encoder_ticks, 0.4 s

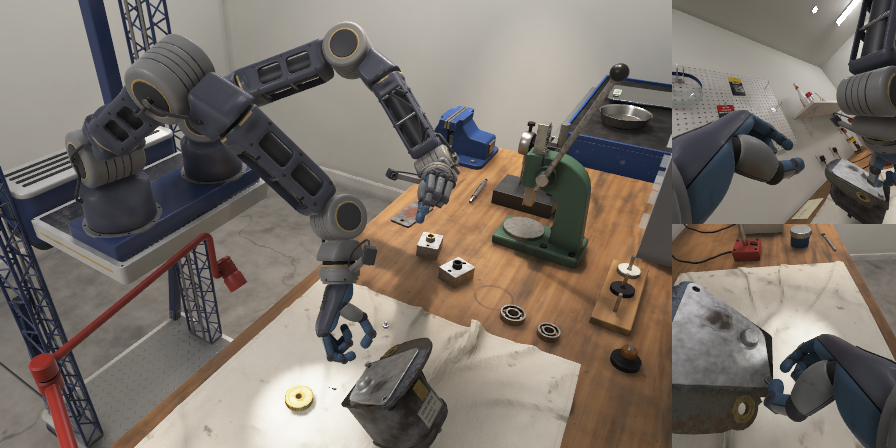R joints 12 50 26 93 102 -50 18, 822 -172 92, 71 3 -70, -38 -82 -42, 6, tips 14 25 90, 15 51 90, 5 36 62, -8 34 55. L joints 36 63 39 84 -99 -67 55, 809 47 233, 19 -89 -41, -40 31 -86, 6, tips 13 -26 104, 13 -53 105, 5 -36 62, -8 -34 55. Torso joints 625. Camera 1123 -674 704, -48 70 -54, 83 56 -1
2180,2616,2340,3107,3212,1483,2250,6,14,25,90,15,51,90,5,36,62,-8,34,55,2457,2764,2494,3008,925,1286,2672,6,13,-26,104,13,-53,105,5,-36,62,-8,-34,55,625

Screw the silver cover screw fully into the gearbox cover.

2131,2617,2281,3148,3062,1484,2260,6,14,26,91,14,52,92,5,37,63,-8,34,56,2457,2764,2494,3008,925,1286,2672,7,13,-26,104,13,-53,105,5,-36,62,-8,-34,55,625
